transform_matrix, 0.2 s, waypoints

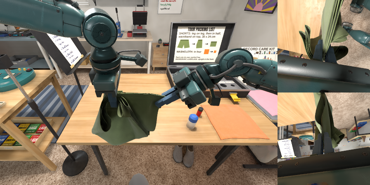R 399 -65 1091, 6 75 -66, -100 1 -8, 5. L 397 77 1094, 8 0 -100, -100 0 -8, 8. Base. Head 0 38. Camera 117 0 1349, 79 0 -62, 0 -100 0
right matrix: 0.054 -0.997 0.062 0.399 -0.664 0.010 0.748 -0.065 -0.746 -0.081 -0.661 1.091; gripper: 0.005
left matrix: 0.002 -0.997 0.081 0.397 -1.000 -0.002 -0.001 0.077 0.002 -0.081 -0.997 1.094; gripper: 0.008
base: 0.000 0.000 0.000
head: 0.000 0.663

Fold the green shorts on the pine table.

right matrix: 0.054 -0.997 0.061 0.388 -0.664 0.009 0.748 -0.070 -0.746 -0.081 -0.661 1.091; gripper: 0.006
left matrix: 0.004 -0.997 0.080 0.386 -1.000 -0.004 -0.003 0.072 0.004 -0.080 -0.997 1.095; gripper: 0.004
base: 0.009 0.004 0.000
head: 0.002 0.662
